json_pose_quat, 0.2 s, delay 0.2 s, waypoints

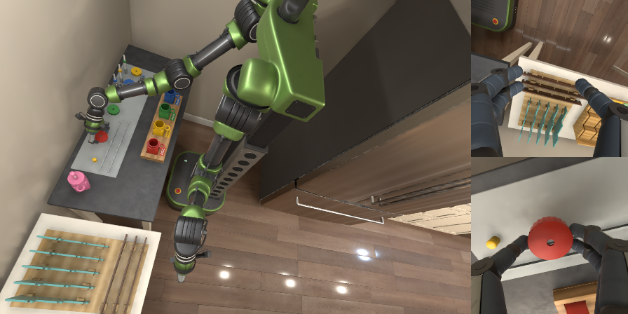R 598 145 908, 0 -5 -100, -14 -99 5, 52, tips 0 -35 145, 12 34 147, -12 35 147. L 117 631 1134, 0 0 -100, -22 97 0, 70, tips 0 44 146, 12 -43 147, -12 -43 147. Base. Camera 213 655 2012, -24 -46 -85, -94 -13 33
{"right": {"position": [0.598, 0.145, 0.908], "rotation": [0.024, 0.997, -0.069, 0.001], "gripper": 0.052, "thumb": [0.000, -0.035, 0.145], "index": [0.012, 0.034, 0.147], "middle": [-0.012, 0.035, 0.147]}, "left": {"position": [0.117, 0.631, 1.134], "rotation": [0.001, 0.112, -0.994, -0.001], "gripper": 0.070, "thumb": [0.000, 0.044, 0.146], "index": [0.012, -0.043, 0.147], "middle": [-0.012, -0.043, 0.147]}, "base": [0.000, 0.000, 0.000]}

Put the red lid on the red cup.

{"right": {"position": [0.598, 0.146, 0.951], "rotation": [0.025, 0.997, -0.071, -0.006], "gripper": 0.037, "thumb": [0.000, -0.025, 0.143], "index": [0.012, 0.027, 0.146], "middle": [-0.012, 0.027, 0.145]}, "left": {"position": [0.117, 0.632, 1.177], "rotation": [0.000, 0.112, -0.994, -0.002]}}
